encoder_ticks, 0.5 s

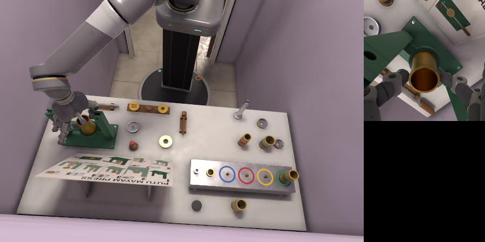R joints 1 55 -41 79 19 71 -26, 647 -286 966, 0 0 -100, 74 -67 0, 49, tips 0 -38 176, 30 105 172, 0 35 178, -30 100 175. Torso joints 829. Base. Camera 951 95 1771, -43 0 -90, -17 98 8
2062,2677,1582,2943,2262,2854,1749,49,0,-38,176,30,105,172,0,35,178,-30,100,175,829,0,0,2048

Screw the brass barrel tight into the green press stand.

2145,2630,1727,2944,2141,2803,1250,56,0,-40,176,30,116,165,0,38,178,-30,119,162,829,0,0,2048
